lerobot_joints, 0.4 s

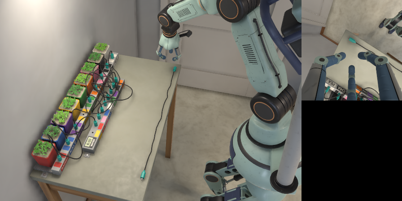R joints 32 20 102 -8 44 -116, 393 -308 970, 0 -21 -98, 1 98 -21, 37, tips 0 -26 147, 23 13 147, -23 13 147. Torso joints 250. Base. Camera 214 810 1909, 16 -65 -74, -97 -23 0
{"j1.pos": 32.4, "j2.pos": 19.7, "j3.pos": 102.3, "j4.pos": -8.1, "j5.pos": 44.3, "j6.pos": -115.8, "grip.pos": 26, "thumb_x.pos": 0.0, "thumb_y.pos": -25.9, "thumb_z.pos": 146.8, "index_x.pos": 23.0, "index_y.pos": 13.2, "index_z.pos": 146.6, "middle_x.pos": -23.0, "middle_y.pos": 13.1, "middle_z.pos": 146.8, "t1.pos": 249.7, "forward.pos": 0.0, "left.pos": 0.0, "turn_left.pos": 0.0}

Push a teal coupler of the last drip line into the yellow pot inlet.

{"j1.pos": 31.1, "j2.pos": 23.7, "j3.pos": 109.4, "j4.pos": -21.0, "j5.pos": 31.9, "j6.pos": -102.9, "grip.pos": 26, "thumb_x.pos": 0.0, "thumb_y.pos": -25.8, "thumb_z.pos": 146.8, "index_x.pos": 22.9, "index_y.pos": 13.2, "index_z.pos": 146.6, "middle_x.pos": -22.9, "middle_y.pos": 13.0, "middle_z.pos": 146.9, "t1.pos": 249.7, "forward.pos": 0.0, "left.pos": 0.0, "turn_left.pos": 0.0}
